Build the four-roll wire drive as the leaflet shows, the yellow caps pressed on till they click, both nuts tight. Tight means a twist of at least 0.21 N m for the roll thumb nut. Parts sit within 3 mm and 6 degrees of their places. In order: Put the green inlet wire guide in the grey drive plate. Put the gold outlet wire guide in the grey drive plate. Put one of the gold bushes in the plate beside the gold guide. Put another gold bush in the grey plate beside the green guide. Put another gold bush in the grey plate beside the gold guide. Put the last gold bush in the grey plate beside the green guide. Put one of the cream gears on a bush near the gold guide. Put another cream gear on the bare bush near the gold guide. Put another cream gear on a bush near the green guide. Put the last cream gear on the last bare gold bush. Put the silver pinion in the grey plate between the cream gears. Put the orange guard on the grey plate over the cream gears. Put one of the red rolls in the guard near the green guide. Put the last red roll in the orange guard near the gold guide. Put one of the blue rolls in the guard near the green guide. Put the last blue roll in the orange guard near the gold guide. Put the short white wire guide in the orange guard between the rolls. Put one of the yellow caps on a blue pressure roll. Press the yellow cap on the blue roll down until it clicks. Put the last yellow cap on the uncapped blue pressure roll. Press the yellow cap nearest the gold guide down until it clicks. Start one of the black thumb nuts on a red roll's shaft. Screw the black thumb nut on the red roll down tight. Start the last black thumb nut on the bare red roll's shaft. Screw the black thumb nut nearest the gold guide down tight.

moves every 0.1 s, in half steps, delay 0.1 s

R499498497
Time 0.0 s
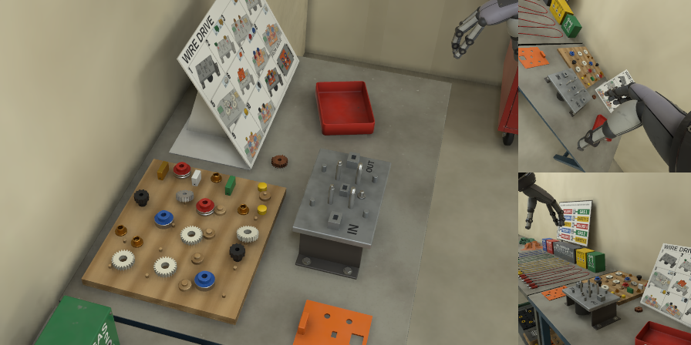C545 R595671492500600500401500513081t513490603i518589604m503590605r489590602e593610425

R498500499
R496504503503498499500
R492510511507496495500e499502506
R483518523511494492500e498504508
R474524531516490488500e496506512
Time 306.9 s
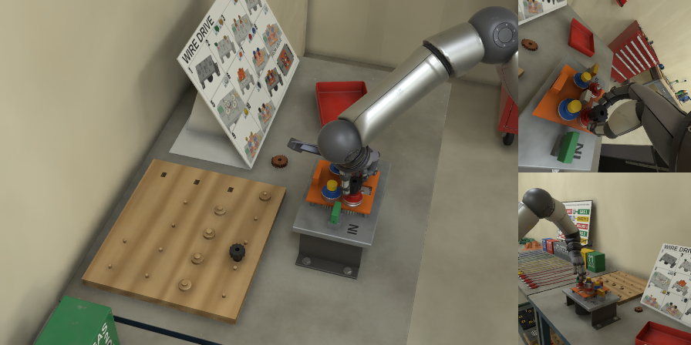C545 R544731477500600500560500580035t513515604i520563605m506563605r492534555e592656483

hold
R504496497500492500500
R504496497500482500500
R504496497500464500500
R501496498500444500500
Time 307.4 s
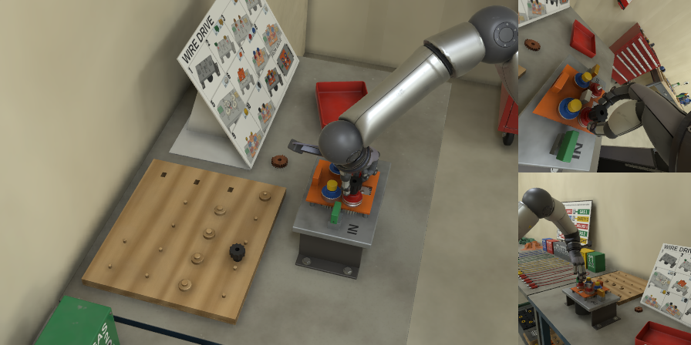C545 R544731477500600500558500581035t513515604i520563605m506563605r492534555e593655483

R501498498500416500500
R501498498499390502500e553482540
R501498498499374502500
R501498498499368502500e576500575
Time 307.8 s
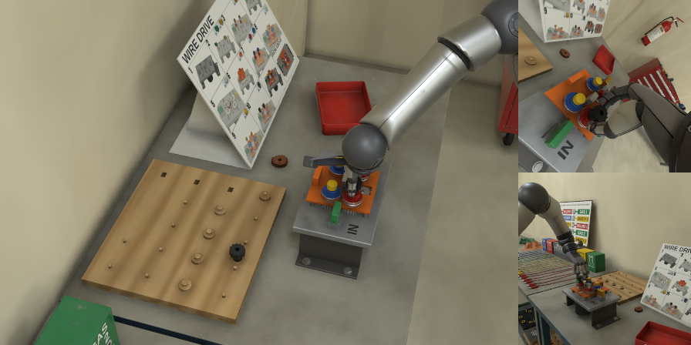C545 R544731477501600500514500599035t513515604i520563605m506563605r492534555e599652486

R501498498502368501500
R502498496502368501500e587534595
R502498496500370500500e591562606
R502498496500370500500e585612625
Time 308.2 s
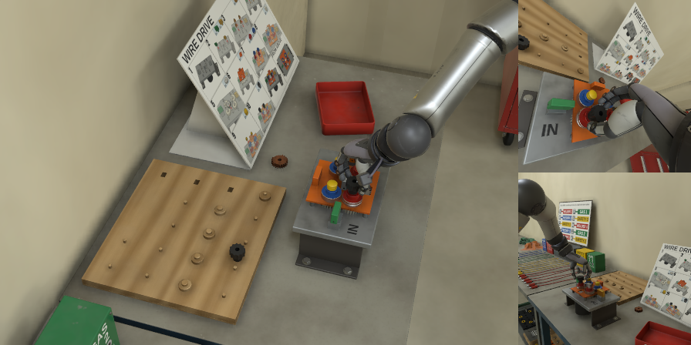C545 R544731477500600500437500578035t513515604i520563605m506563605r492534555e613653500

R502500496500370500500e575652622
R501500498501372503500e562654595
R498500499499376502500e544634562
R498498499501378503500e520596534
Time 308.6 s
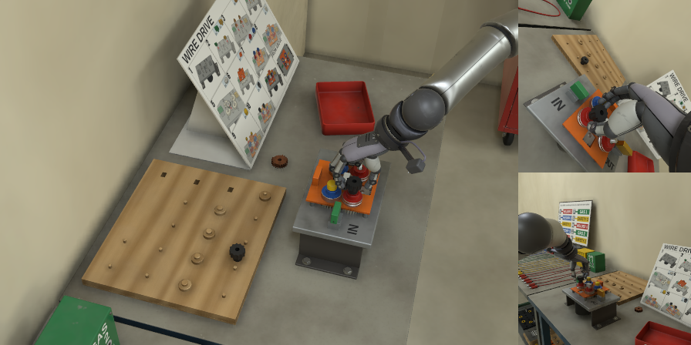C545 R544731476501600500402501519035t513515604i520563605m506563605r492534555e626675520

R500498500500380500500
R499500502502378501500
R500498500499376502500
R499498497499372502500
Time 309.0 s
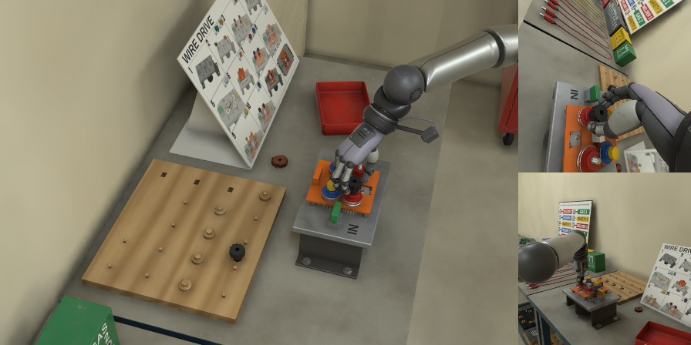C545 R544731477501600500415501447035t513515604i520563605m506563605r492534555e628687524

R499498497499370502500
R498498495499366502500
R498498495497366501500
R500498496497366501500
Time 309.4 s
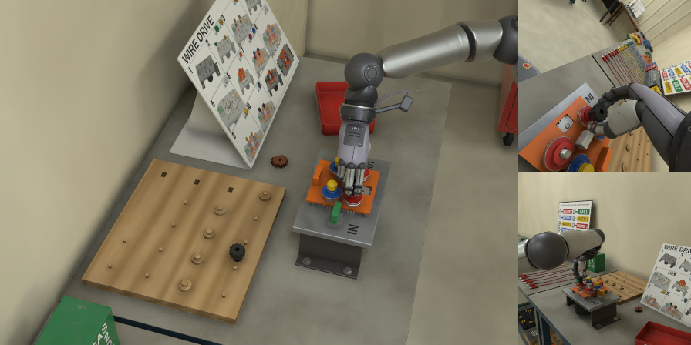C545 R544731477500600501477501403035t513515604i520563605m506563605r492534555e615682520

R500498496500368500500
R502498496500368500500e414496440
R501498498500368500500t500502500m500499500
R501500498500368500500t500508499i499497500m500496499r500500499
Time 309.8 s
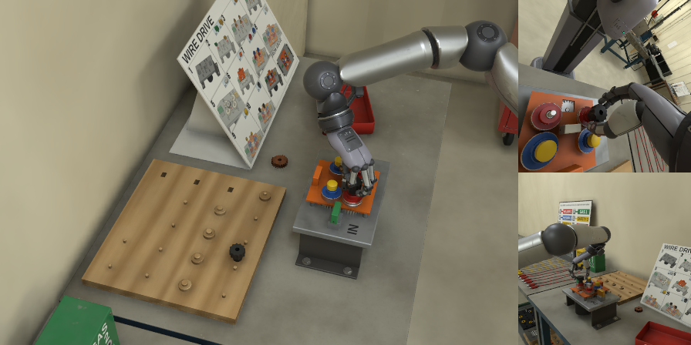C545 R544731477500600500564500423035t513515604i520563605m506563605r492534555e597680510

R501498498502380501500t500508500i500493500m500493500r500500501e454478446
R501498498502400501500t500504500i500490500m500495500
R501496498503432499500t500498500i500496500m500496500r500500501
R503498499503464499500t500502500i499500500m500499500
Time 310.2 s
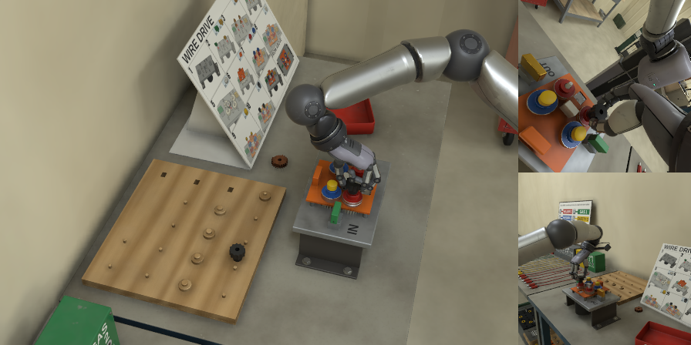C545 R544731477500600499599500486024t513521604i520558605m506558605r492534556e588678501

Rt500510498i499498499m500497499r500500498
Ri499496499m499497499
R501498498500500500500r500500497
Rt501510497i500495498m500495498
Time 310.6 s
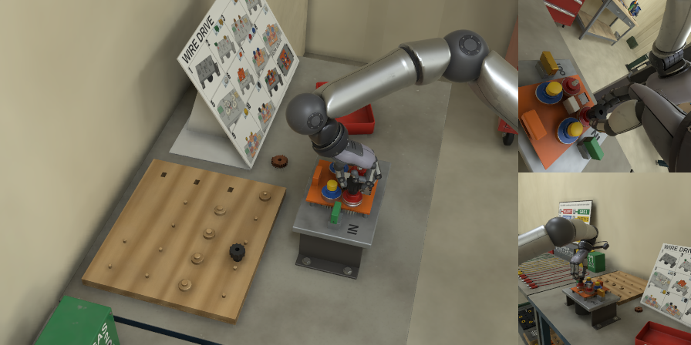C545 R544731477500600500600500502023t513522604i520558605m505557605r492534555e587677499

R501498498500512500500t501511497i500494499r500500498
R501498498500534500500t501513497i499493499m500493498r500500498
R503498499499566502500i499493499r500500498
R503498499499600502500r500500498
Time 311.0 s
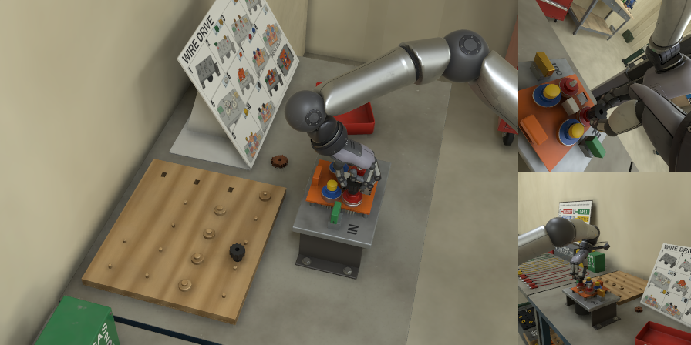C545 R544731477501600500600499495022t512523604i520557605m505557605r492534552e588677499

R501498498500622500500t502514496i499493498r500500498
R501498498500632500500t502515496i499492498m500493498r500500498
R501500498500634500500t503517495m500491497r500500498e575510563
R501500498500634500500i499491497r500501498
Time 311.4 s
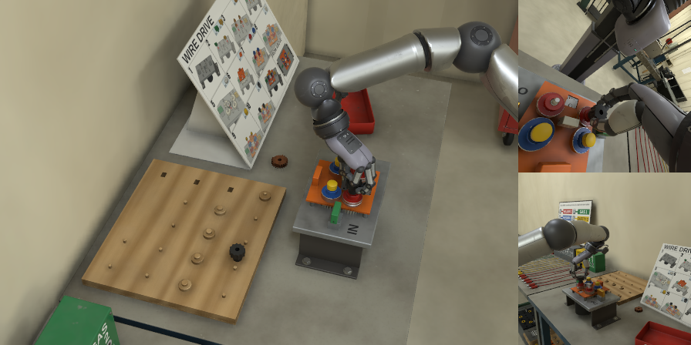C545 R544731477500600500568500426021t512523604i520557605m505556605r492534549e595678506

R501500498500634500500
R501500498500634500500
R501498498499634502500
R501498498499634502500r500501499e600518538
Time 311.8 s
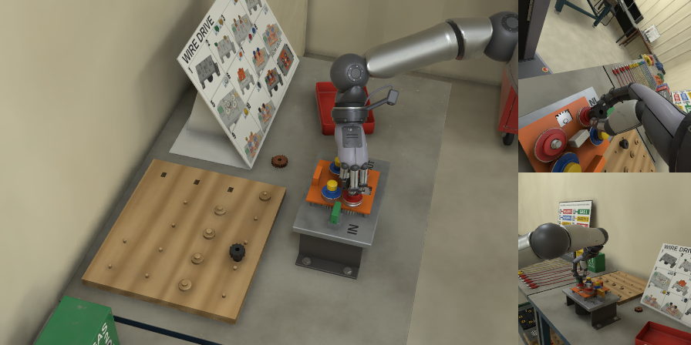C545 R544731477500600501491501400021t513523604i521556605m505556605r492535548e611679517

R501500498499630502500
R500500496499624502500
R500498496499616502500e548476499
R500498496499610502500
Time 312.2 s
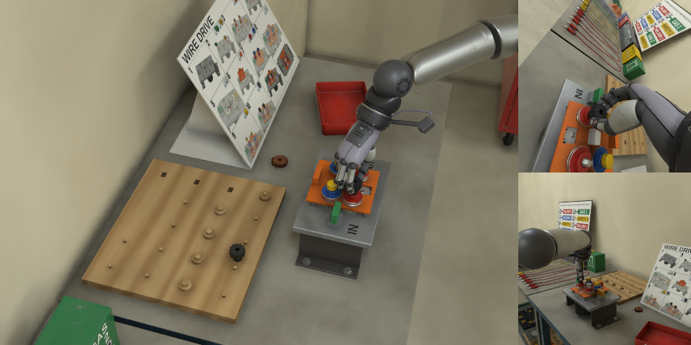C545 R544731477501600501429501430021t513523604i521556605m505556605r492536547e627680522

R500500496499608502500e508454481
R502500496500612500500e483468484
R499500497500620500500e457482486
R499498497502628501500e433462468
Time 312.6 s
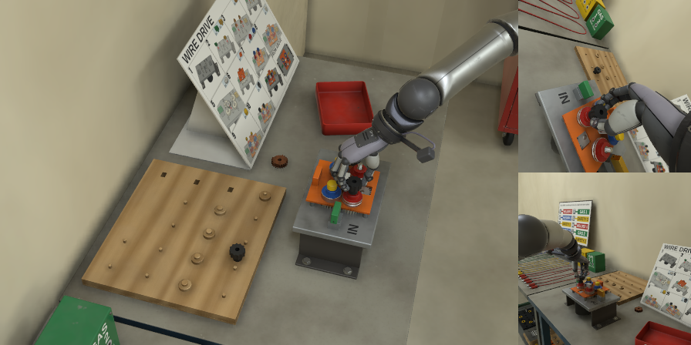C545 R544731477501600500400501498021t512523604i520556605m505556605r492536547e629673519

R499498497502632501500
R499498497502634501500
R499498497501634503500
R499500497502634501500
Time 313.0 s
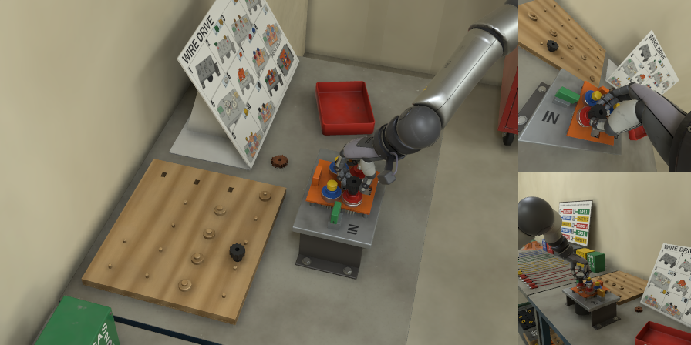C545 R544731477501600499430501571021t513523604i521556605m505556605r492536547e616663511

R498500499502634501500
R498498499502636501500t503518494i498492498
R498498499500636500500e430502432
R499500497500622500500t502509497i499496499m500496498e445502438
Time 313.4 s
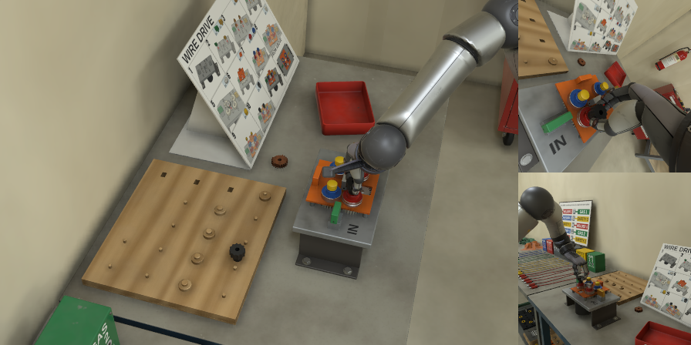C545 R544731477500600500505500600021t513522604i520556605m505555605r492536547e601656494

R501500498500600500500t500500501i501500500m500499500e462496441
R501498498500568500500t500498500i501501500m500501500e477490449
R499498497500536500500t500498500i500503500m500503500
R499498497500514500500t501497500i500504500m500504500
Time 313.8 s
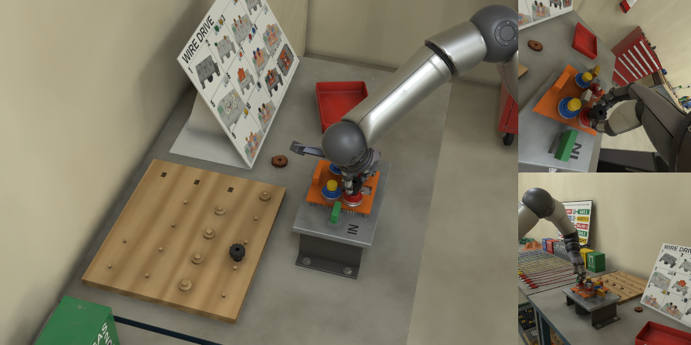C545 R544731477500600500558500581025t512520605i521557605m505557605r492536547e593655483

Rt501495500i500506500m500506500r500499502
Rt500496500i500504500r500499504
Rr500499505
Rr500499505
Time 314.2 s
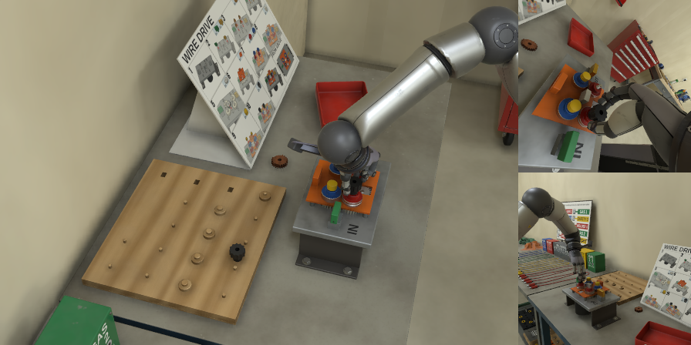C545 R544731477500600500561500579034t513516605i521563605m505563605r492535549e592655482

R501500498500488500500i499500500r500499504
R501500498500466500500r500499503
R501498498500434500500r500500502e527484517
R503496499500402500500
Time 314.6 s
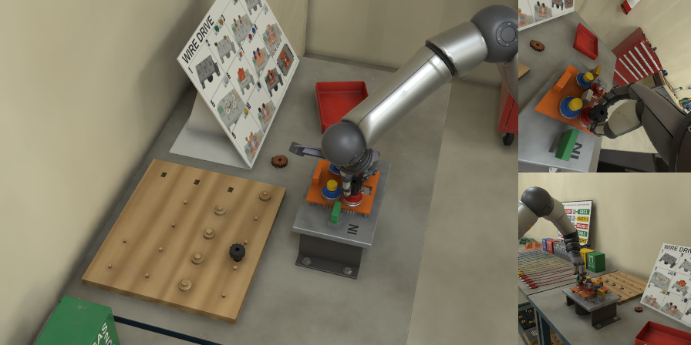C545 R544732477500600500551500586035t513515604i520563605m505563605r492534554e593655482

R503496499500380500500r500500501e561480547
R501498498500370500500
R502498496500368500500e577502576
R502498496500368500500
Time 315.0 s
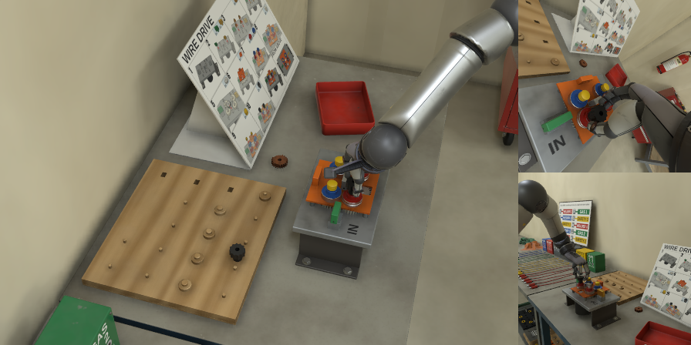C545 R544731477500600500481500598035t513515604i520563605m505563605r492534555e602651489

R502498496499368502500
R501500498500368500500e591566610
R500500496500368500500e584620627
R499500497500368500500e574662624
